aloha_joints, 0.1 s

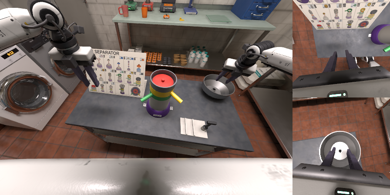R joints 84 56 -96 65 -101 63 -141, 610 -506 130, 30 -16 -94, -45 -89 1, 48. L joints 93 51 -84 101 -87 97 -132, 468 256 249, 1 0 -100, -3 -100 0, 35. Torso joints 348. Base. Camera 143 0 587, 58 0 -81, 0 -100 0
[1.628, 0.895, -1.474, 1.762, -1.518, 1.700, -2.299, 0.28, 1.473, 0.982, -1.684, 1.126, -1.761, 1.096, -2.460, 0.37, 0.348, 0.000, 0.000, 0.000]

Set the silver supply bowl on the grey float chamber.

[1.628, 0.894, -1.474, 1.762, -1.518, 1.700, -2.299, 0.28, 1.468, 0.980, -1.684, 1.123, -1.762, 1.092, -2.459, 0.37, 0.348, 0.000, 0.000, 0.000]
